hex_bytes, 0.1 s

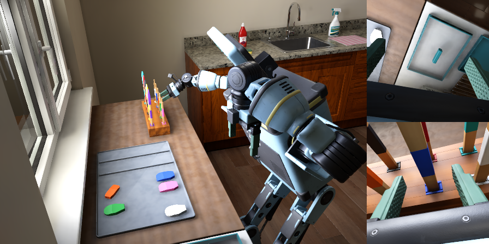R -189 800 1829, -86 47 -19, -21 0 98, 64. L 148 518 831, 0 100 0, 38 0 -92, 110. Base. Camera 903, -3 47 88, 100 6 0

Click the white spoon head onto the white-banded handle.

7F871376A89779D8116B5800800800800800800000800800800
